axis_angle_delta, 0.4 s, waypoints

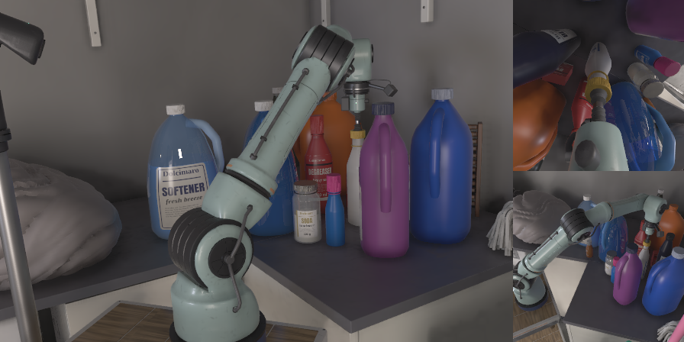R 888 -202 264, 0 1 -100, -100 -3 0, 0. Camera -470 -450 496, 90 36 -23, 36 -93 -7

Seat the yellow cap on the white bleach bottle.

position: 0.0 0.0 -1.4; rotation: -0.36 -0.93 0.03 0.6; gripper: 4.0
